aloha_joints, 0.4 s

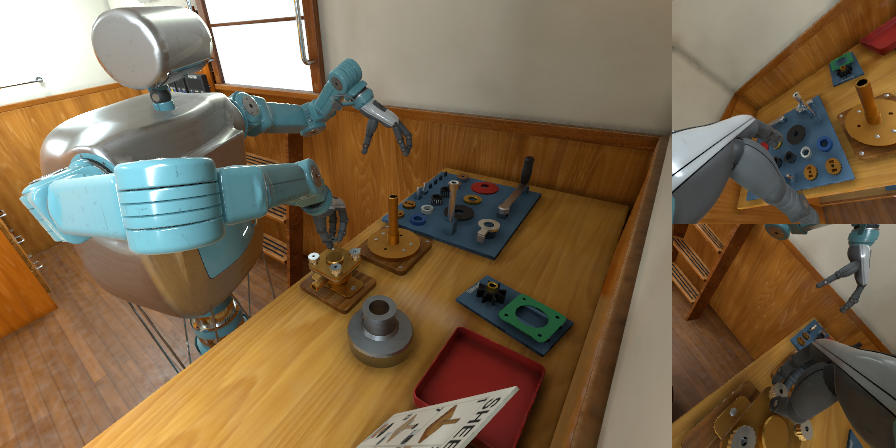R joints 114 19 -112 117 -102 34 -153, 378 51 945, 0 -1 -100, 21 98 -1, 15, tips 12 31 124, 24 59 125, 5 62 125. L joints 36 66 -1 130 64 -96 37, 441 356 1041, 0 0 -100, -100 0 0, 96, tips 15 12 123, 21 -106 124, 4 -106 125. Torso joints 277. Base. Camera 630 -548 1397, -31 78 -54, 95 31 -9
[0.620, 1.159, -0.024, 2.264, 1.124, -1.669, 0.638, 1.00, 0.015, 0.012, 0.123, 0.021, -0.106, 0.124, 0.004, -0.106, 0.125, 1.986, 0.328, -1.963, 2.037, -1.775, 0.597, -2.663, 0.15, 0.012, 0.031, 0.124, 0.024, 0.059, 0.125, 0.005, 0.062, 0.125, 0.277, 0.000, 0.000, 0.000]

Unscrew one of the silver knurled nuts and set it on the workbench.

[0.620, 1.159, -0.024, 2.264, 1.124, -1.668, 0.637, 1.00, 0.015, 0.012, 0.123, 0.021, -0.106, 0.124, 0.004, -0.106, 0.125, 1.992, 0.335, -1.958, 2.040, -1.765, 0.592, -2.669, 0.00, 0.018, 0.059, 0.112, 0.021, 0.043, 0.119, 0.005, 0.048, 0.118, 0.277, 0.000, 0.000, 0.000]
